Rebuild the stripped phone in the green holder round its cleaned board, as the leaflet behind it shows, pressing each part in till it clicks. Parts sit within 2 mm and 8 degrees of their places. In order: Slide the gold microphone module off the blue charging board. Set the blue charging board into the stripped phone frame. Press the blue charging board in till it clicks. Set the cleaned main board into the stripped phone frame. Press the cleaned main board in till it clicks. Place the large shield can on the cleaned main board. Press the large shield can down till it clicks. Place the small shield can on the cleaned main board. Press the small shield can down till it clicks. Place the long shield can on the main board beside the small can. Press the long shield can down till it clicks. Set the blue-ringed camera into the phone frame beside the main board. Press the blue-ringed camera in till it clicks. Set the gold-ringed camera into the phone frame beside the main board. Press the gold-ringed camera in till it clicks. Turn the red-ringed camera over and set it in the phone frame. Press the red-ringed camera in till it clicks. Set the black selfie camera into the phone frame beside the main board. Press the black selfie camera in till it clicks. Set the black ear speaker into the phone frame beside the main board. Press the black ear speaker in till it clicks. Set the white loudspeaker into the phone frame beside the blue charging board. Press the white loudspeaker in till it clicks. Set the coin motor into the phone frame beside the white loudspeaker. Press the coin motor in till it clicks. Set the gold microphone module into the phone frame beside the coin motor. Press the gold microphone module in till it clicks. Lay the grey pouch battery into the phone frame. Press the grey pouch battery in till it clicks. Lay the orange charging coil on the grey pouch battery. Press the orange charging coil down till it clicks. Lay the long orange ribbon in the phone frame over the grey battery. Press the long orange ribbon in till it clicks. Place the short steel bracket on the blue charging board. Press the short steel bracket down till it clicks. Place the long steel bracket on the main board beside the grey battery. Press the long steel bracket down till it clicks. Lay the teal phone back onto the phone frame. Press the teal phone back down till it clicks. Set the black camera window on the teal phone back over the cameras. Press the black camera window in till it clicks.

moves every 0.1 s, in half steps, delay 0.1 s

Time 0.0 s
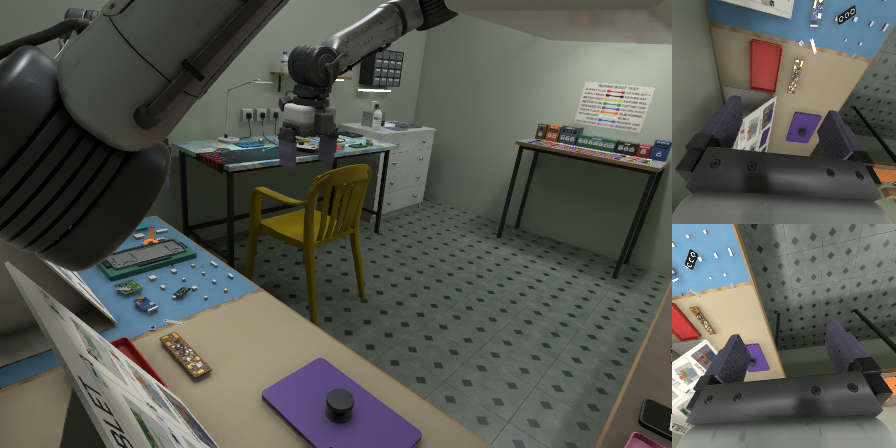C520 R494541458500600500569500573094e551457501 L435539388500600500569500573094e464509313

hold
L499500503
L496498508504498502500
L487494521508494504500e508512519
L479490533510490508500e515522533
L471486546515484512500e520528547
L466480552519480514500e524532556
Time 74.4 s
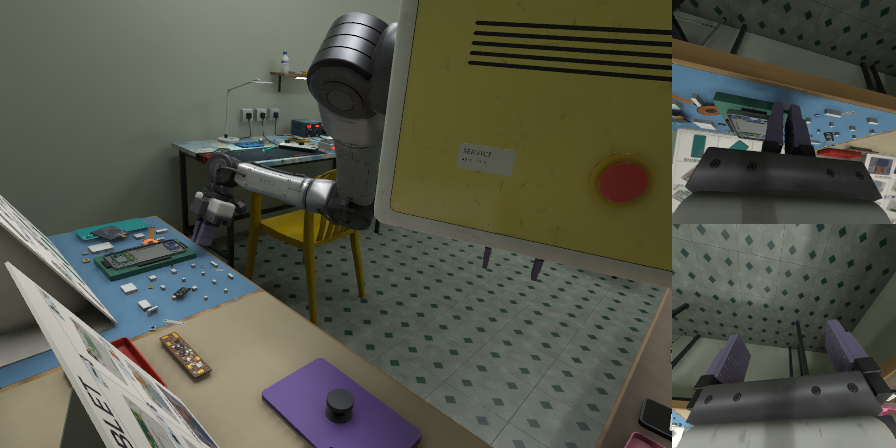C520 R612595465500600500592500461094e673511426 L429597477477591467583501444007e516558465

L445476469499436498500
L447486468499436498500
L447488468500436500500
L445492469500438500500
L445494469500438500500
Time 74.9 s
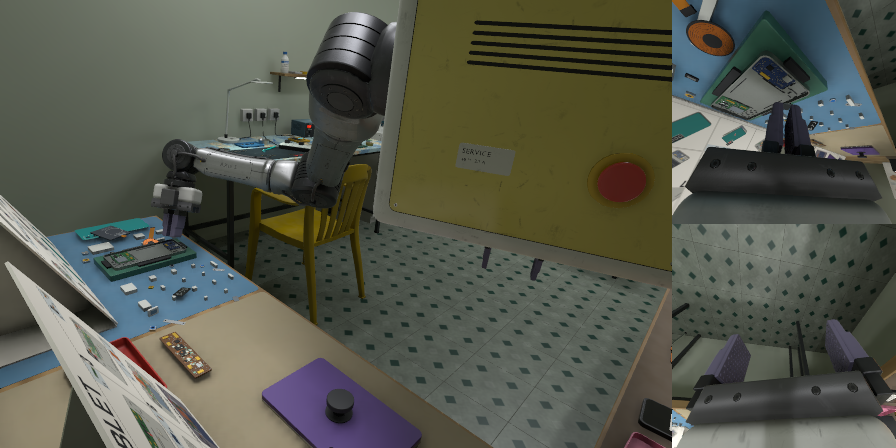C520 R612595465500600500592500461094e673511426 L415593469500591459600500499007e494551471

L447500468500438500500
L447504468500436500500e411466493
L446508467500436500500e409466487
L446508471500438500500
L454508475500448500500
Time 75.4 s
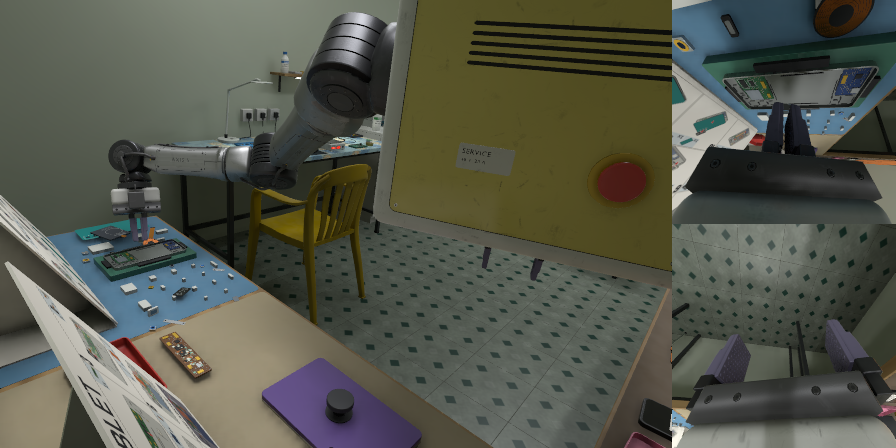C520 R612595465500600500592500461094e673511426 L401594461522591465584500554007e471542468

L464508479500460500500
L477508487501472502500
L487504492501482502500
L495502496
L497500499
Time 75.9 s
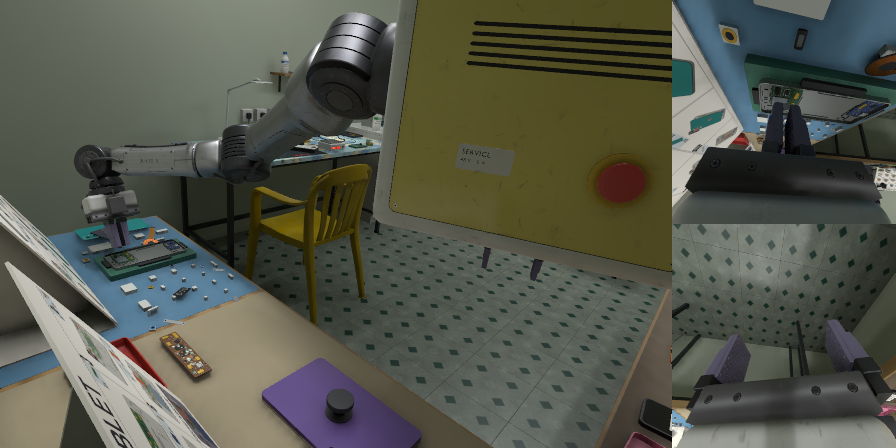C520 R612595465500600500592500461094e673511426 L395595458529591472569500572007e461540463

hold
hold
L502508499
L502518499
L502520499
L500514500
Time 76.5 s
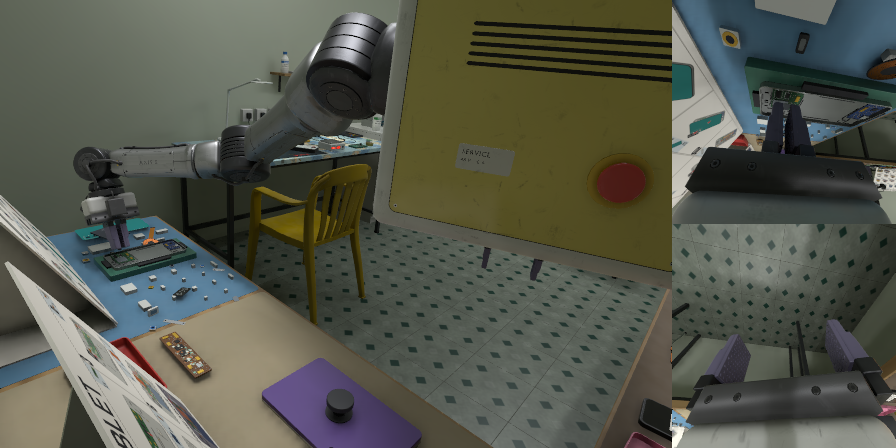C520 R612595465500600500592500461094e673511426 L395598458529591472570500572007e461541463

L500510500
L500508500
L502506499
L500502500500500500503
hold
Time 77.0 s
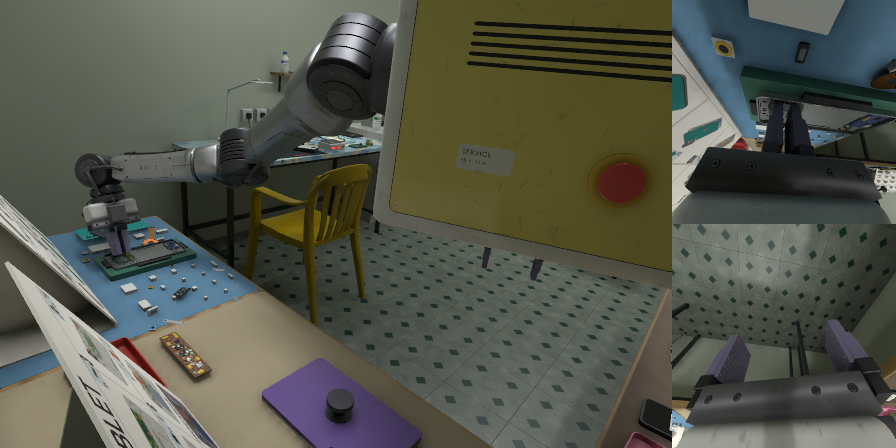C520 R612595465500600500592500461094e673511426 L395600458529591472570500572007e461541462

hold
L500498500
L500494500
L500494500
hold
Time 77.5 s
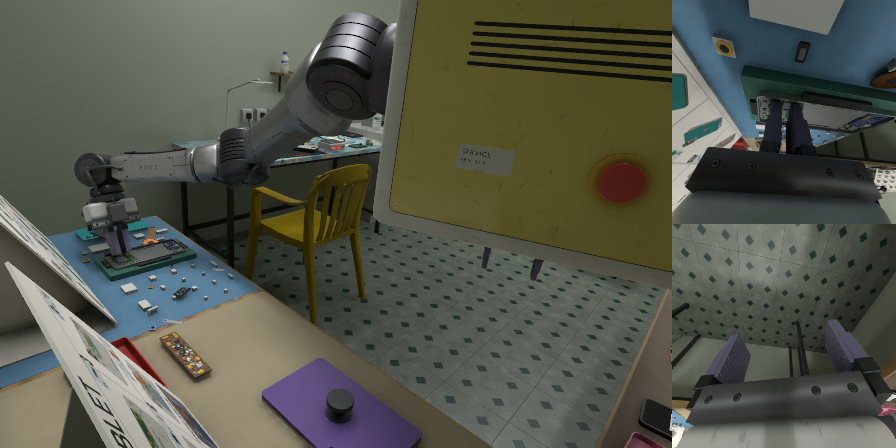C520 R612595465500600500592500461094e673511426 L395599458529591472570500572010e461541462

hold
L498504501516500516490
L497508502532500534500
L499510503540500541500
L499508503536500539500
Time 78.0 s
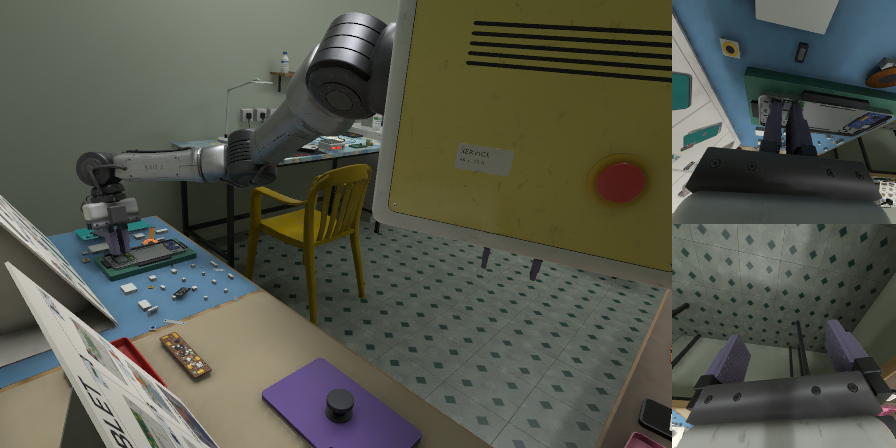C520 R612595465500600500592500461094e673511426 L394600458515598486570500572010e470543467

L498508501522498526500e534500518
L497508499e512498507
L498510501501500502500
L500512500
L502516499
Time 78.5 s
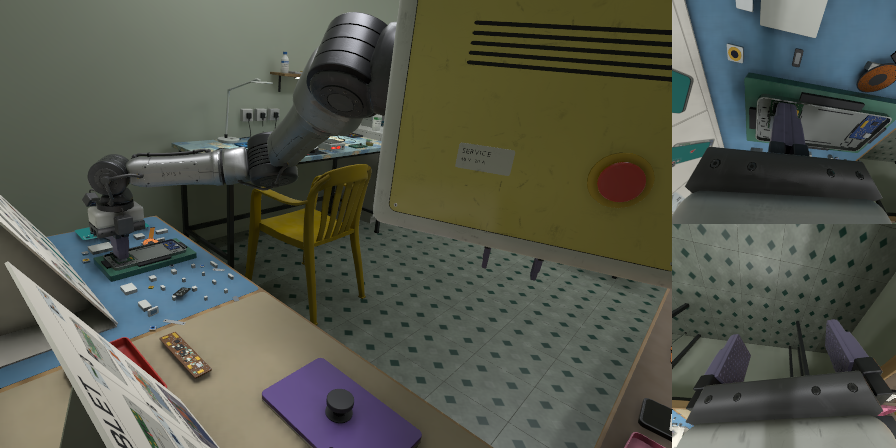C520 R612595465500600500592500461094e673511426 L394601458500600500569500572000e474543469

L502520499
L500520500
hold
hold
L500508500
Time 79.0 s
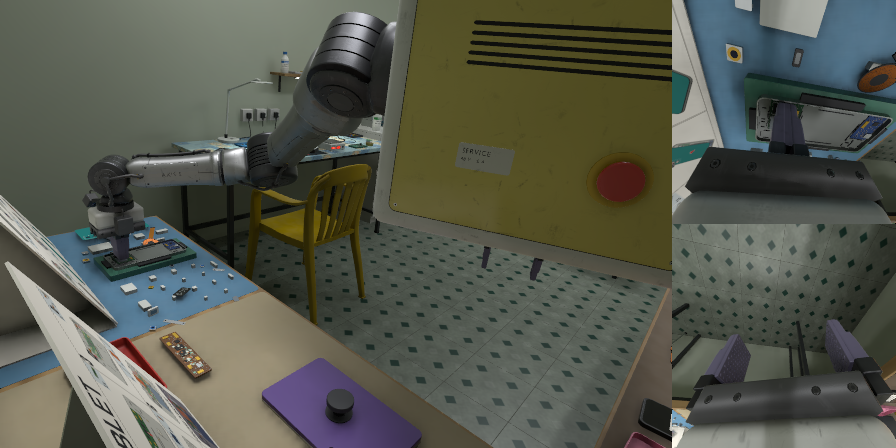C520 R612595466500600500592500461094e673511426 L394602458500600500569500572000e474543469

L503498501500500500524
L514488495500502500500
L528480488500504500500
L554480480500508500500
L579482470500510500500
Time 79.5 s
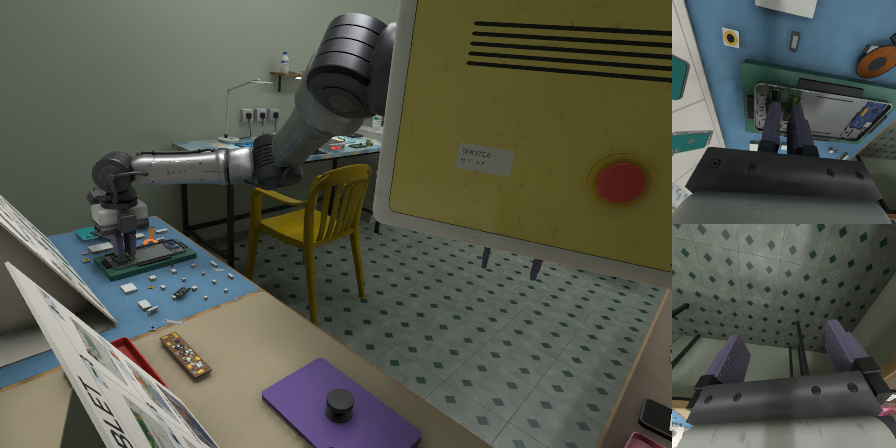C520 R612595465500600500592500461094e673511426 L400598456500600500571500570021e480544471

L595486465500512500500
L596488464499514498500
L595490465499514498500e580508511
L593494463499512498500e578506508
L596500464499512498500
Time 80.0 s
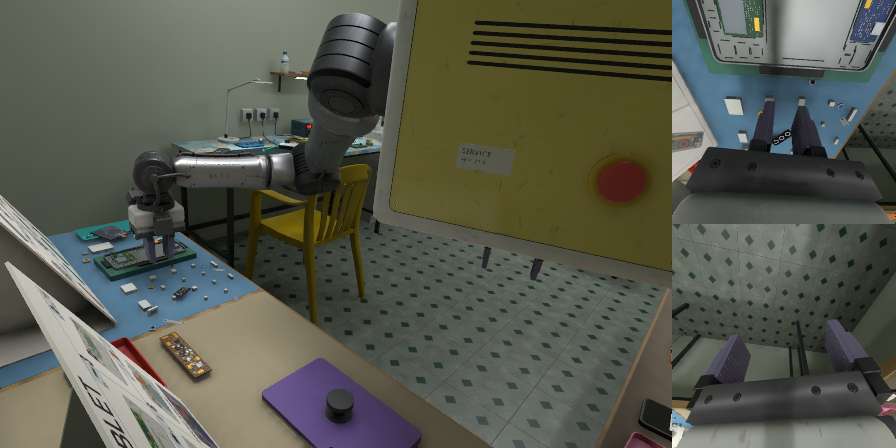C520 R612595465500600500592500461094e673511426 L424595447499600500579500561024e501547475

L596504464499512498500
L595508465500514500500
L593510463500514500500
L593514463499512498500
L592516464499512498500
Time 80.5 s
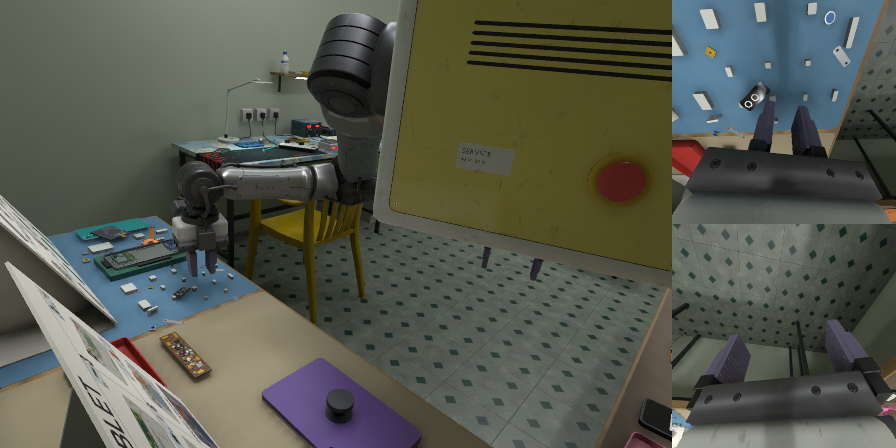C520 R612595465500600500592500461094e673511426 L449597437499600500586501552024e524550471

L579516470499510498500e571500481
L562514477499508498500
L535514488
L515514494500502500500
L503510498
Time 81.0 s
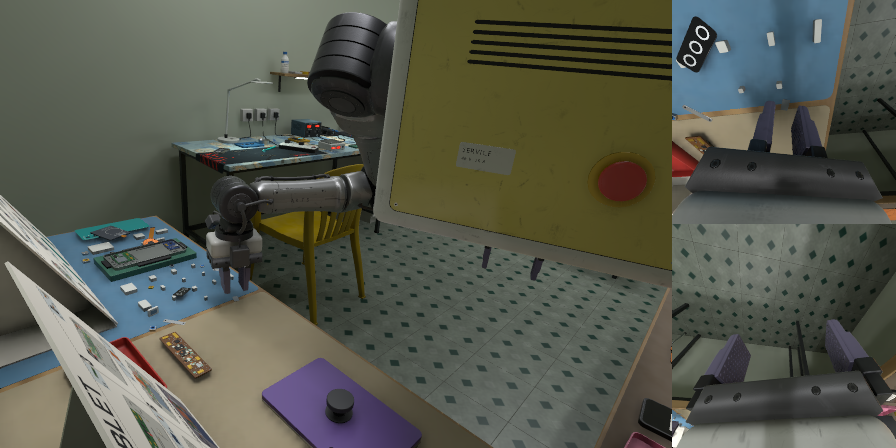C520 R612595465500600500592500461094e673511426 L463601432500600500589500546024e537551467

hold
L500500500
hold
L500502500500500500490
L500508500
L500516500
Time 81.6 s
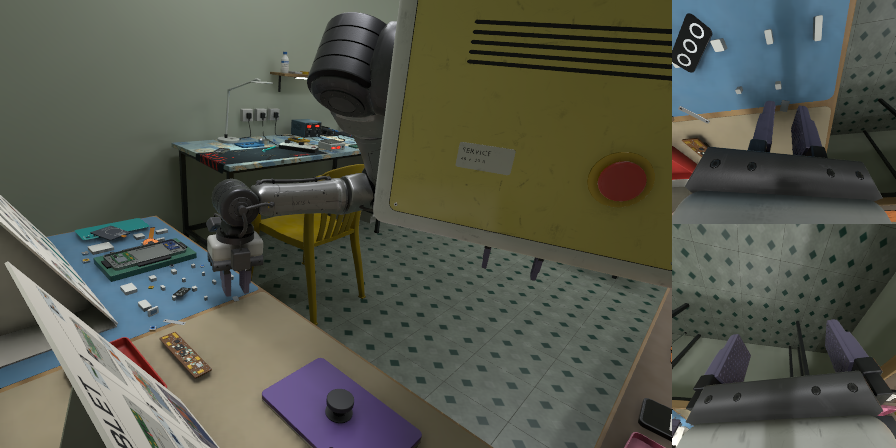C520 R612595465500600500592500461094e673511426 L463602432500600500589500546024e537551467

L500520500
L500518500
L500514500
L500510500
L500508500
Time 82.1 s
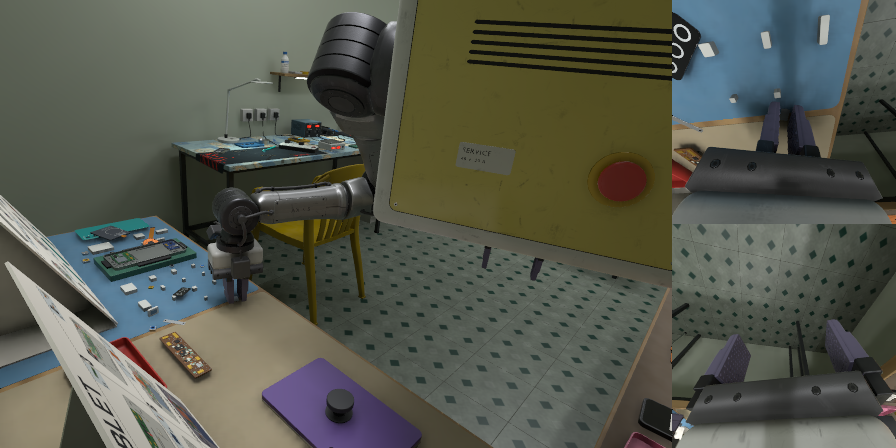C520 R612595465500600500592500461094e673511426 L463606432500600500589500546014e537552465

L500506500500500500497
hold
hold
hold
L501504502500498500500
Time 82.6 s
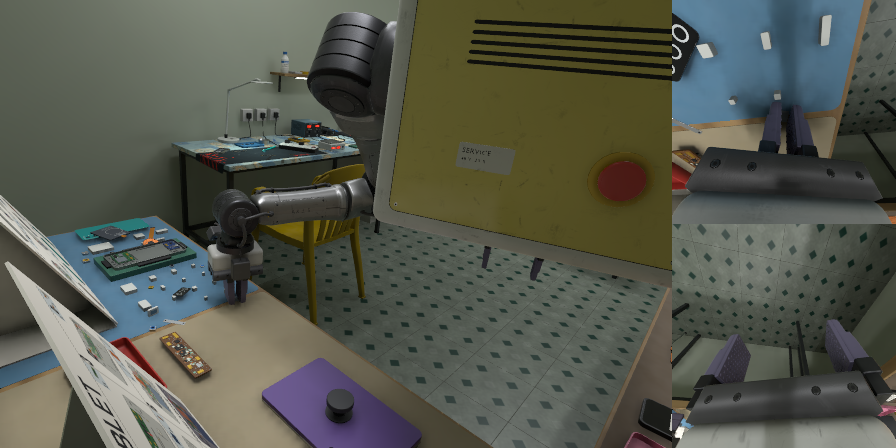C520 R612595465500600500592500461094e673511426 L463606432500600500589500546011e537553465

L501504502500488500500
L501504502500474500500
L501504502500458500500
L498504501500448500500e474466537
L498504501500444500500
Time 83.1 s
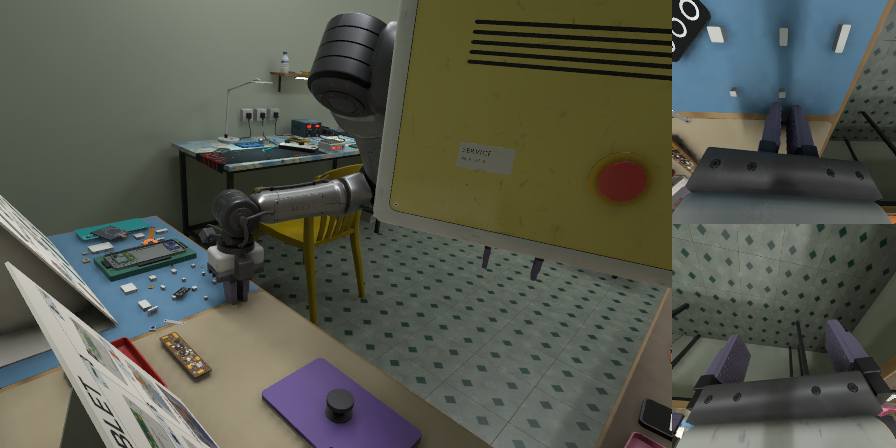C520 R612595465500600500592500461094e673511426 L463606432500600500573500568011e534548470

L498504501500444500500
L502504499500444500500
L503504501500446500500
L503504501500452500500
L501504502500462500500
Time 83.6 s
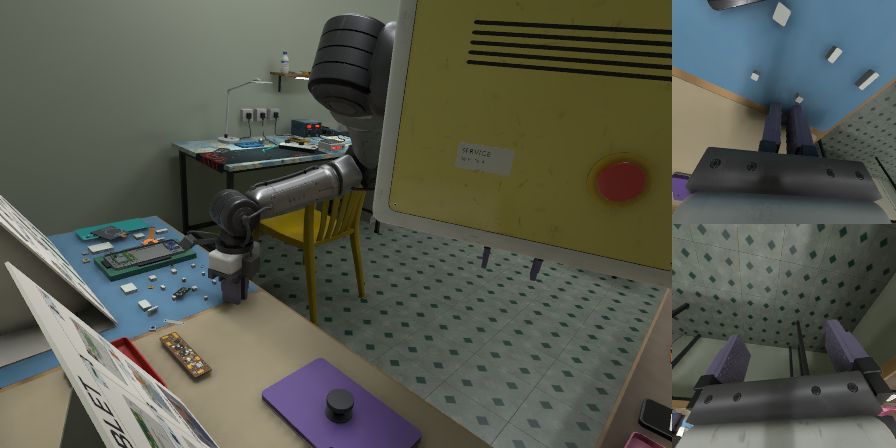C520 R612595465500600500592500461094e673511426 L463606432500600500533500594011e527539478

L503504505500478500500
L505504511
L505504518
L508504526
L509504530
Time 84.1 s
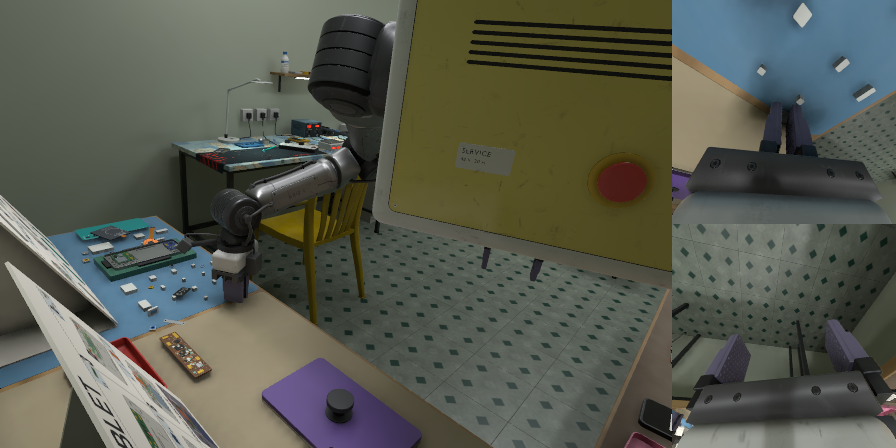C520 R612595465500600500592500461094e673511426 L464606434500600499524501597010e527536480

L507504529
L506504527e507482507
L507504529
L509504530
L509504530
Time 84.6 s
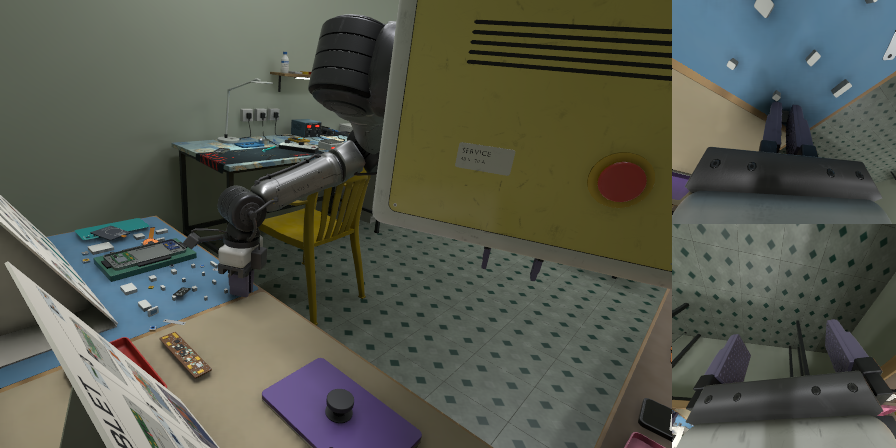C520 R612595465500600500592500461094e673511426 L465606440500600500524501597010e530531481

L507504529
L507504529
L509504530
L509504530
L508504526
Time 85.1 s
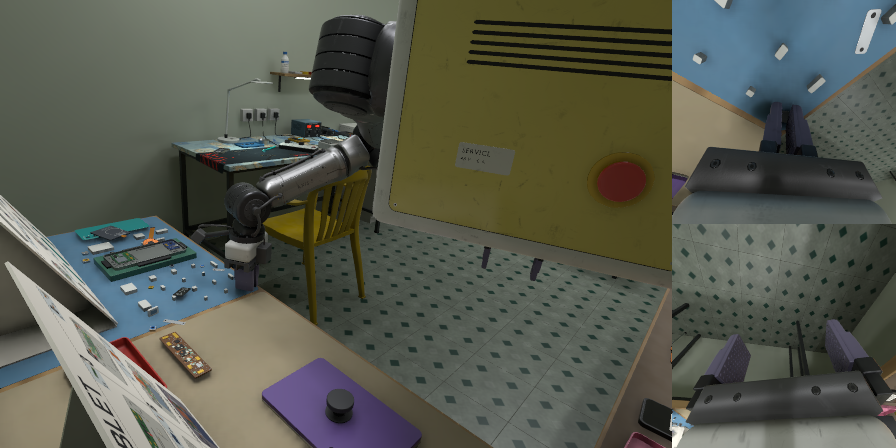C520 R612595465500600500592500461094e673511426 L466606445500600499524501597010e532528482

L508504526
L508504526
L506504520502498499500
L503504512500488500500
L501504504500474500500
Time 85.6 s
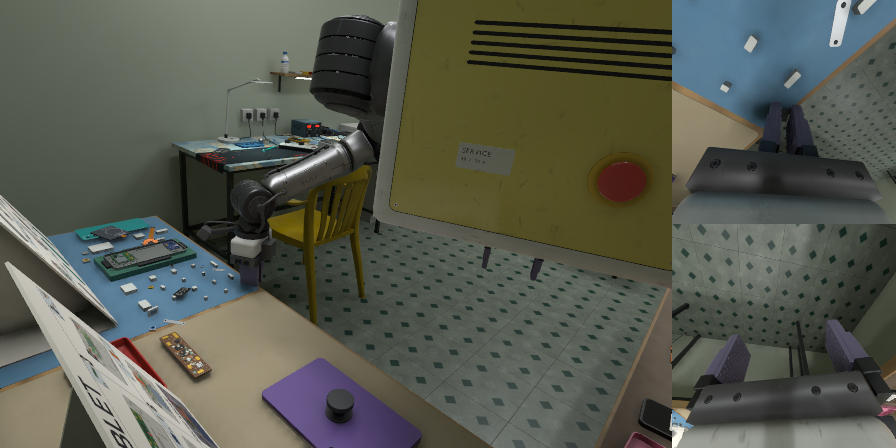C520 R612595465500600500592500461094e673511426 L468606450500600500520500598011e534525483

L501504502500460500500e493494504
L500504500500450500500e496500501
L501504497500444500500e502508496
L501504497500444500500e497502499
L500504500500444500500e501506497
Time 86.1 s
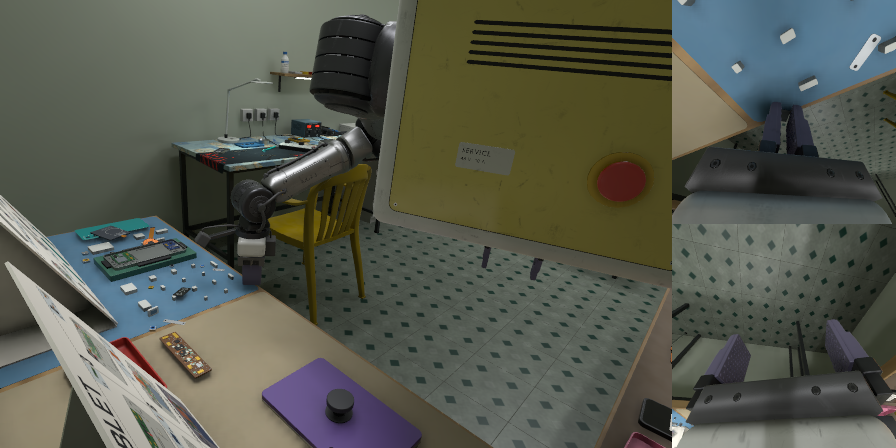C520 R612595465500600500592500461094e673511426 L468606450500600500477500597011e533524484

L500504500500444500500e497502499
L501504497500444500500e501508497
L499504496500446500500e494500502
L501504497500454500500e491494504
L502504499500464500500e494496502
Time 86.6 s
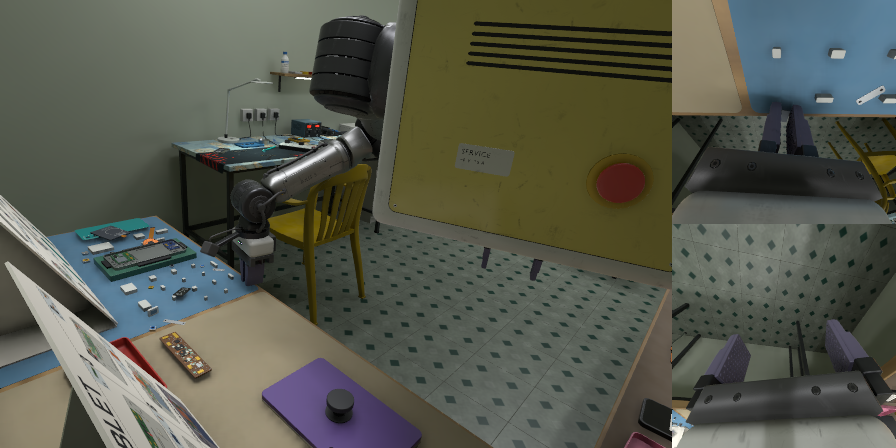C520 R612595465500600500592500461094e673511426 L468606450500600500435500576011e532523484

L502504499500480500500
L502504499500492500505
hold
hold
hold
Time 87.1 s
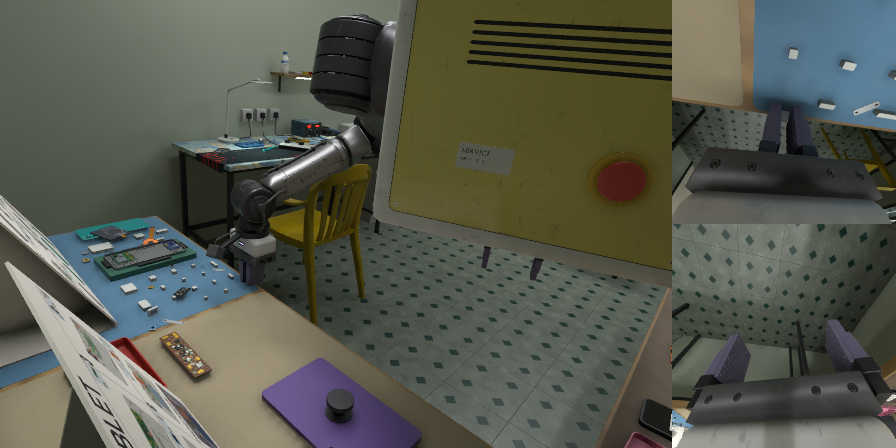C520 R612595465500600500592500461094e673511426 L468606450500600500427500569015e532523484

hold
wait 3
L502500499
L501498497498502501500
L499496496493504507500
L496494498484504516500
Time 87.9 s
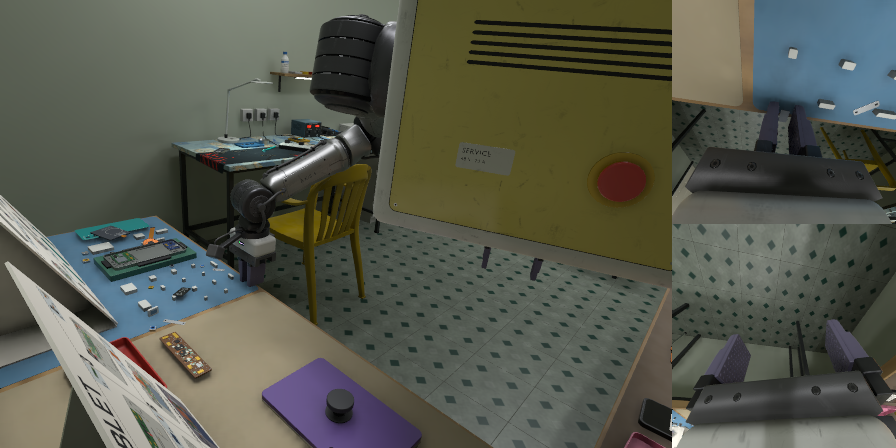C520 R612595465500600500592500461094e673511426 L468606450499600499428500569016e533522484

L496494498480504521500
L496494498480506521500
L494494495480506521500
L495494496482504520500
L496500498487502513500
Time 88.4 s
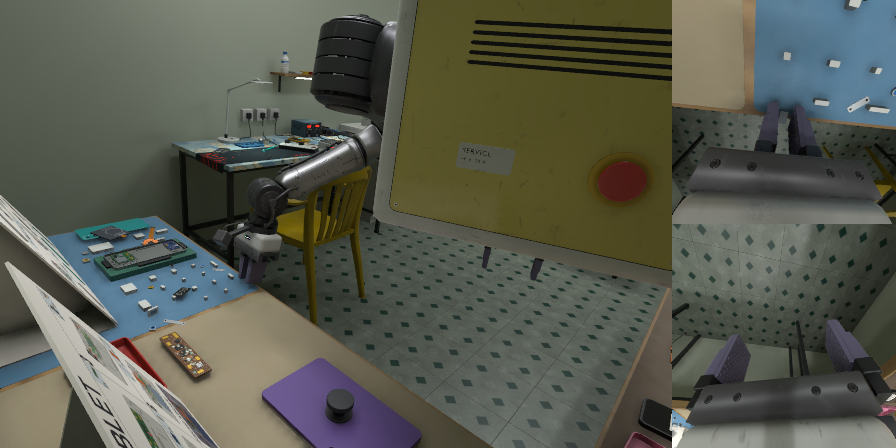C520 R612595465500600500592500461094e673511426 L466605449481597482431500572016e544521481

L500506500
L499508498
hold
hold
L500502500500500500492
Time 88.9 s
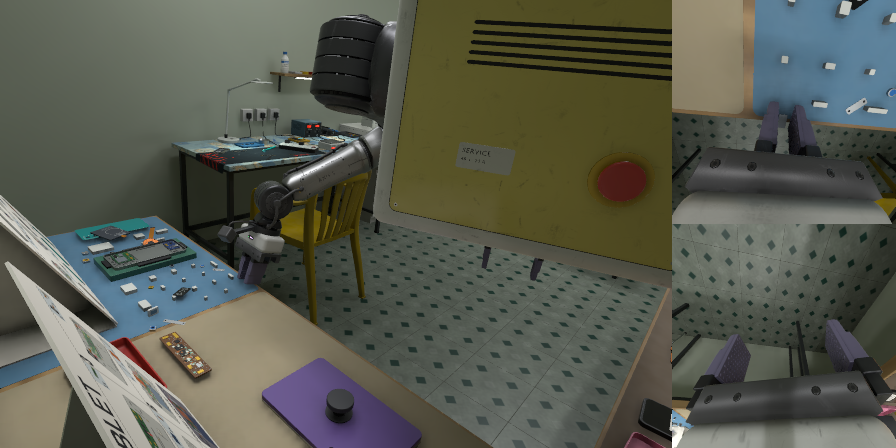C520 R612595465500600500592500461094e673511426 L466605449477595479432500573016e545522480

hold
hold
hold
hold
hold
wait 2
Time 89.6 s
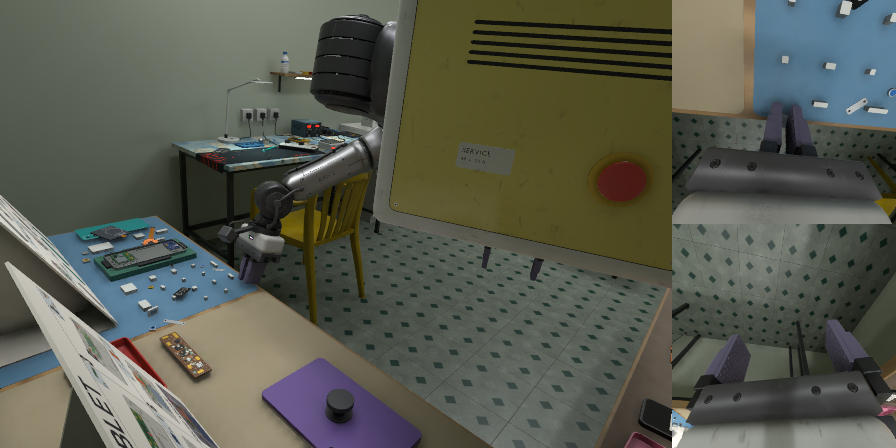C520 R612595465500600500592500461094e673511426 L466605449477595479432500573009e545522480

L500484500
L494468502500504500500
L467456505500518500500
L438456508500534500500
L417464510500546500500
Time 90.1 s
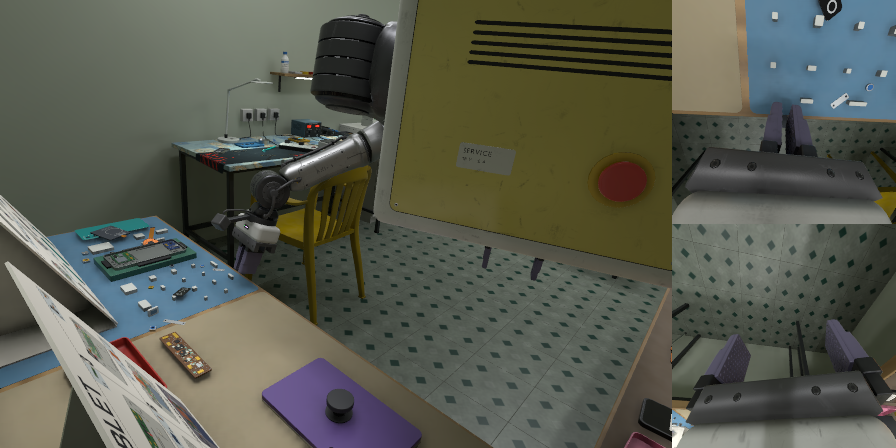C520 R612595465500600500592500461094e673511426 L460598450475595482441500581009e543521482

L407476510500552500500
L404484512500554500500
L402488513500554500500
L402490513501556502500
L404492512501556502500
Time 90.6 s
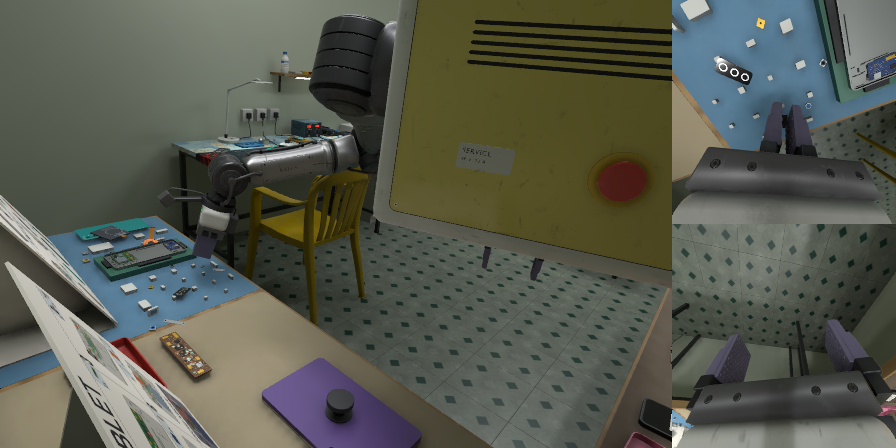C520 R612595465500600500592500461094e673511426 L435593453469595495486500599009e526535480

L404496512500556500500
L402500513500554500500
L402502513503554501500
L404506512503554501500
L406510511500554500500
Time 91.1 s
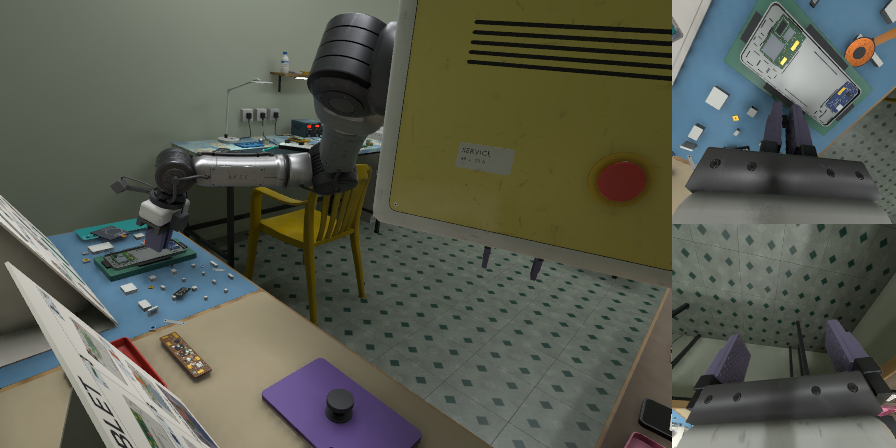C520 R612595465500600500592500461094e673511426 L410593456471595511535500594009e502548474

L407512512500554500500
L420510511501546502500
L438508508503536501500
L460508505502524499500
L475504502500514500500
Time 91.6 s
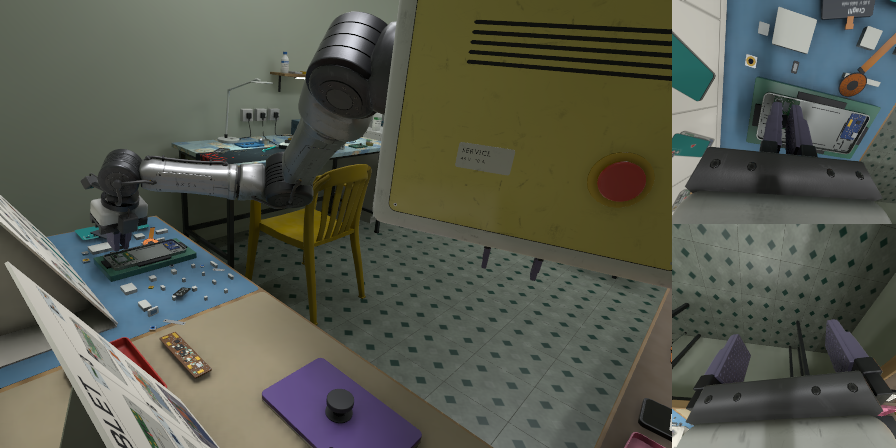C520 R612595465500600500592500461094e673511426 L391595459477595521567500574009e482553465

L489502502
hold
hold
hold
L500510500
L500518500
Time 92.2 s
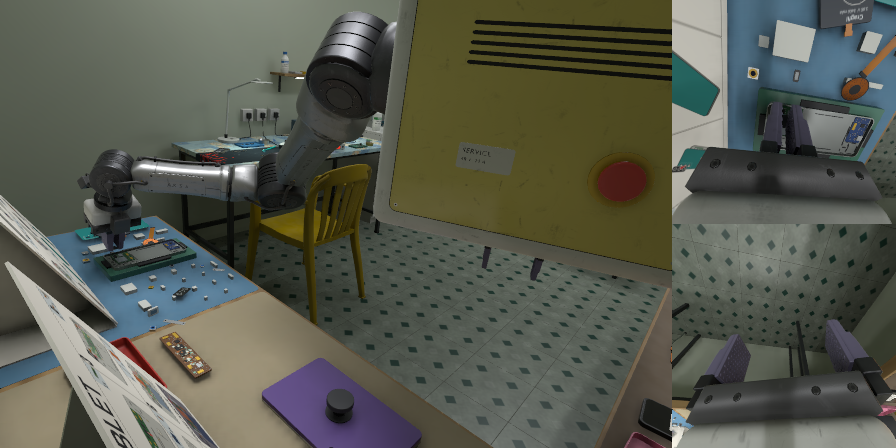C520 R612595465500600500592500461094e673511426 L389596459477595521569500572009e480553464

L500520500
L500516500
L500510500
L500508500
hold
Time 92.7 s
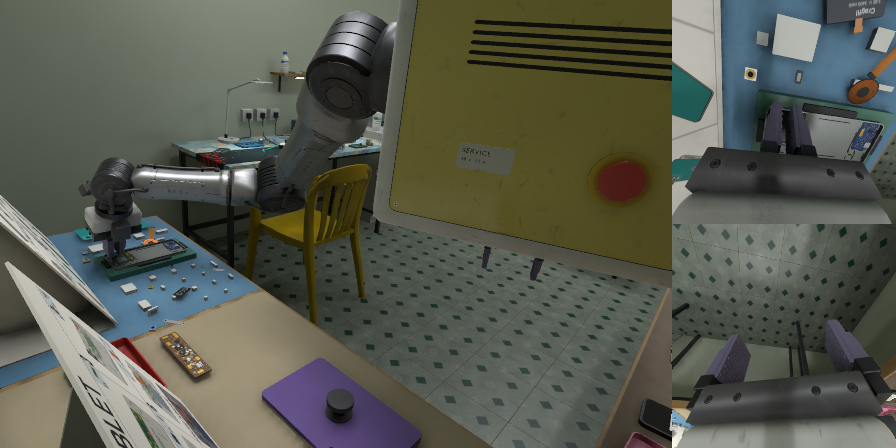C520 R612595465500600500592500461094e673511426 L390600459477595521569500572009e480554463

L500504500500502500503
hold
L500500500
L500496500e497492507
L500492500
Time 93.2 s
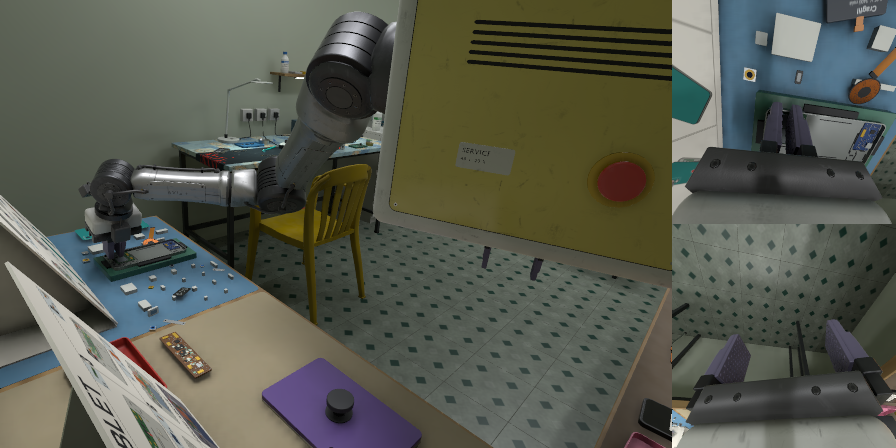C520 R612595465500600500592500461094e673511426 L390600459478595521570500572012e480554463

hold
hold
L500500500
hold
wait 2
L505502494488500486488
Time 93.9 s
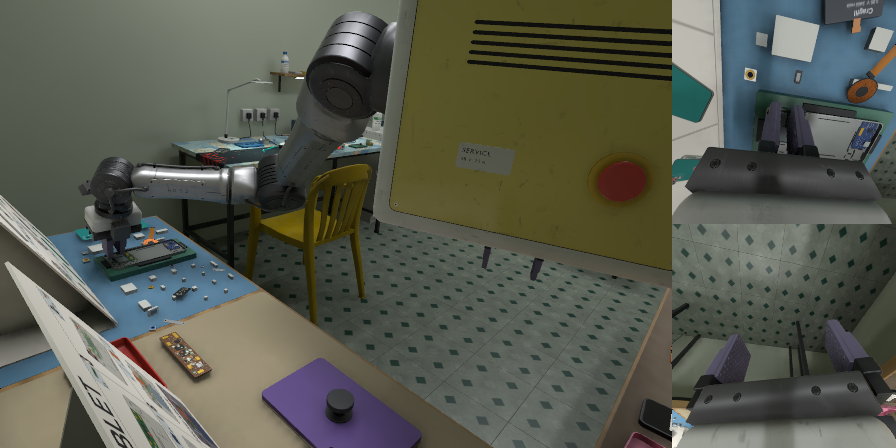C520 R612595465500600500592500461094e673511426 L389599459478595521570500572012e480553463

L512506489476500475500
L513506487470500470500
L513506487473500470500
L508506490482498481500
L503508498
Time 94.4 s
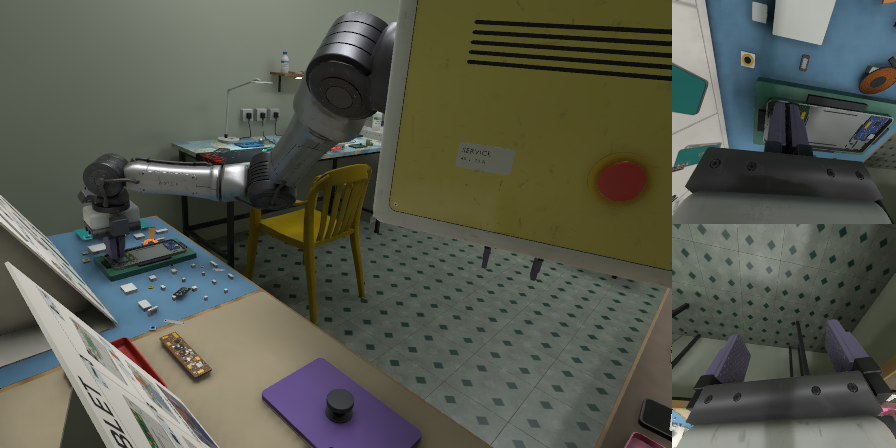C520 R612595465500600500592500461094e673511426 L392601456499600501570500572000e474552461

L501510502499500498500
L501512502
L501516502
L503520501
hold
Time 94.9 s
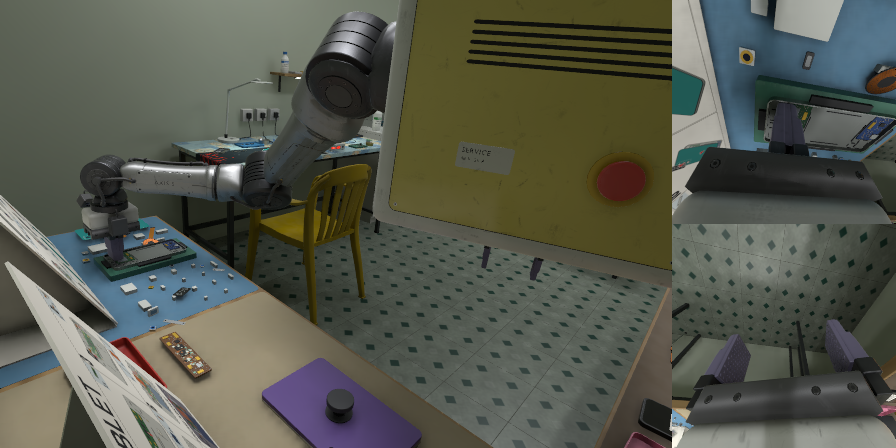C520 R612595465500600500592500461094e673511426 L392602456500600500569500572000e474552461

hold
hold
L503508501
L503498498500500500526
L510488490500504500500
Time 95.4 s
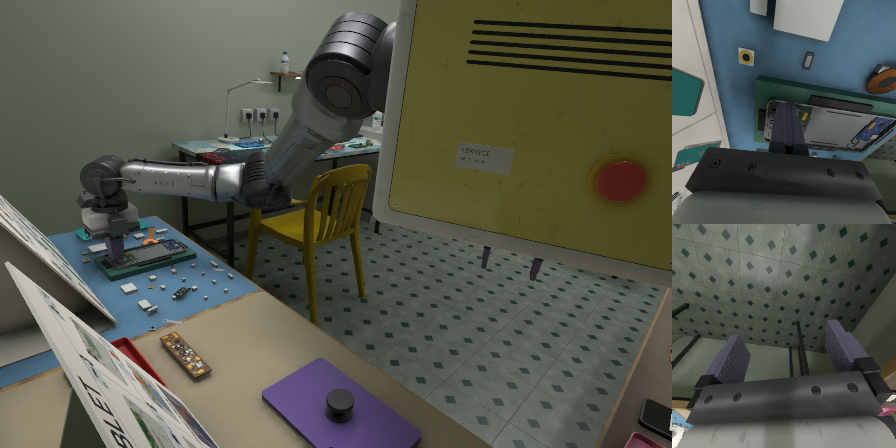C520 R612595465500600500592500461094e673511426 L392602456501600500569500572000e474552461

L517478479499508498500
L533476456495514496500
L545480435491518494500
L556484423490522492500
L558486422490522492500e534518496
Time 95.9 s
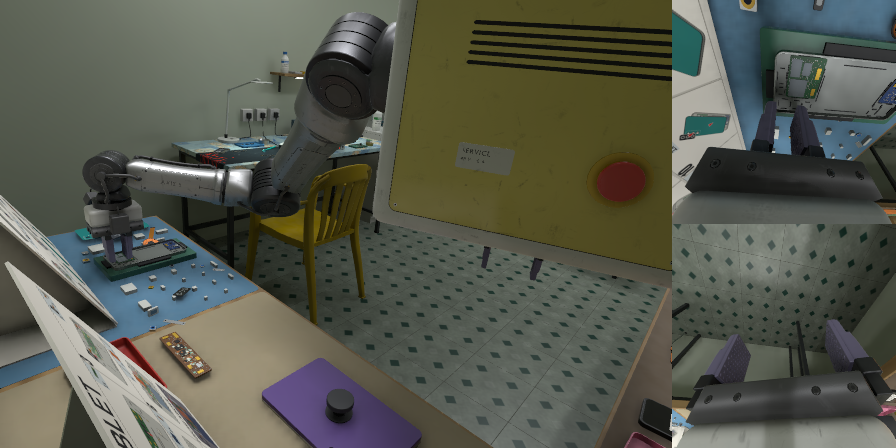C520 R612595465500600500592500461094e673511426 L402596444504600495578500562026e480558459

L558488422490524492500e530496519
L559492423490524492500e528494520
L558496422487524492500e528502510
L559500419487522492500e528508503
L557504420488522493500e534520489
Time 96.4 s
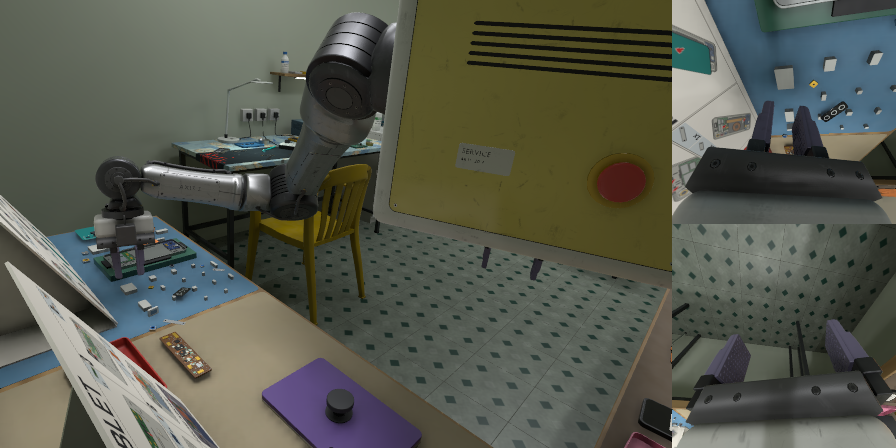C520 R612595465500600500592500461094e673511426 L417594423508598484589500545026e488558462

L558508422488522493500
L560512421487524495500
L556514423488522496500
L547512434489518498500
L536510449492514498500
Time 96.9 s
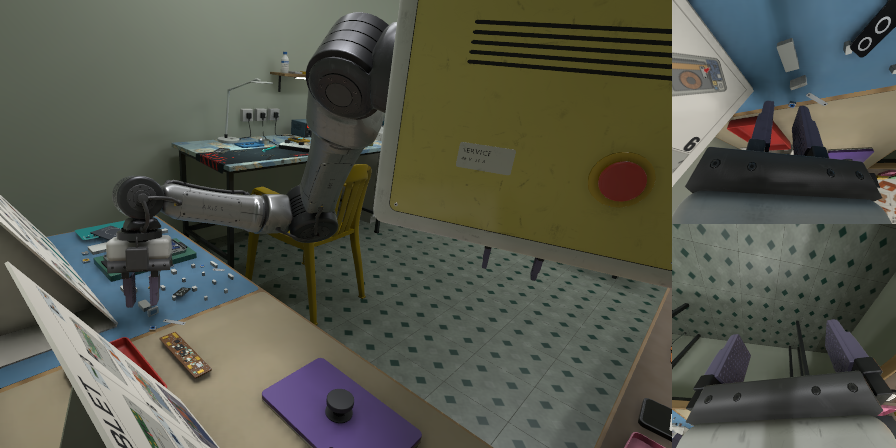C520 R612595465500600500592500461094e673511426 L431597404507596473596500526026e499568454

L525508469493510497500
L515506480496506498500
L506504491
hold
hold
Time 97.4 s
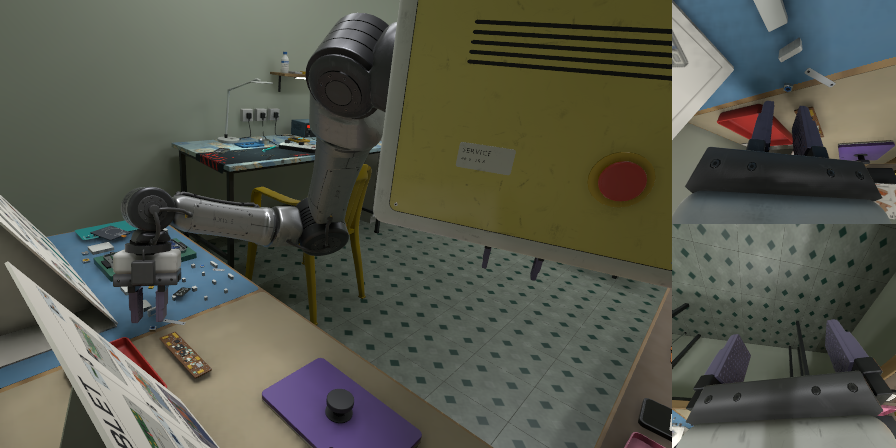C520 R612595465500600500592500461094e673511426 L435598399507595470598500521026e502570451

hold
L501510502500500500490
L499522503
L499526503
L500522500
L500516500
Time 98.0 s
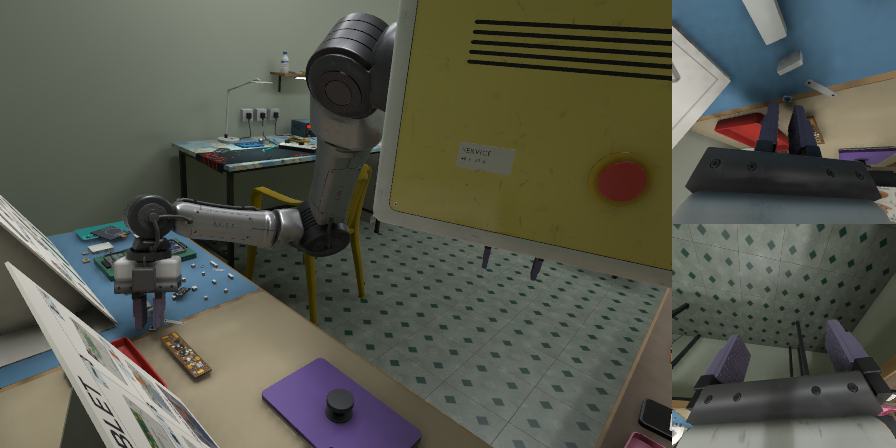C520 R612595465500600500592500461094e673511426 L435603399507595470598500522016e504571450

L500514500
L500510500
L500506500
hold
hold
L498500501500500500492
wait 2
